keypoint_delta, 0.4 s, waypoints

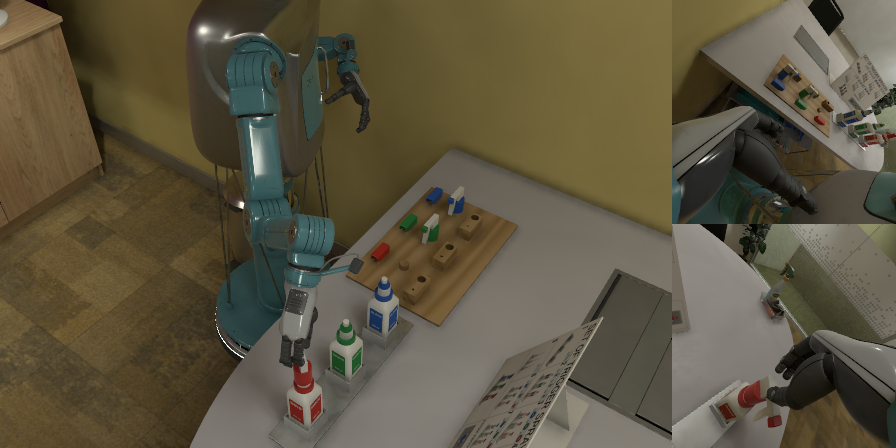R -70 1023 739, 0 100 0, -33 0 -94, 24, tips 15 27 125, 21 66 126, 4 66 126. L 17 1097 1598, -46 22 -86, -77 -58 27, 96, tips 15 12 123, 21 -106 124, 4 -106 125. Base. Camera 1281, -1 69 72, 100 1 0

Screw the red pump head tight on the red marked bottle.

R501500501467500494532500507t500500500i500500500m500500500 L500500500 B500500500
